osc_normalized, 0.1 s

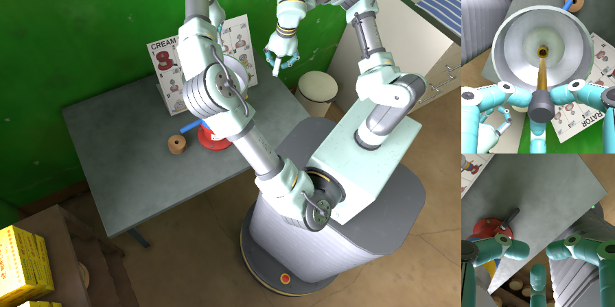R 390 -162 299, 0 0 -100, -99 12 0, 22, tips 0 -19 132, 16 9 132, -16 10 133. L 499 46 462, -6 -10 -99, 73 67 -11, 20, tips 0 22 132, 14 -8 132, -14 -8 132. Base. Camera 47 527 1055, 29 -38 -88, -76 -64 3

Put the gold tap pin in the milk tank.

[0.000, 0.003, 0.000, 0.000, 0.000, 0.000, 0.70, 0.000, 0.000, 0.000, 0.000, 0.000, 0.000, 0.000, 0.000, 0.000, 0.006, -0.004, -0.093, 0.000, 0.000, 0.000, 0.93, 0.000, 0.000, 0.000, 0.000, 0.000, 0.000, 0.000, 0.000, 0.000, 0.000, 0.000, 0.000]
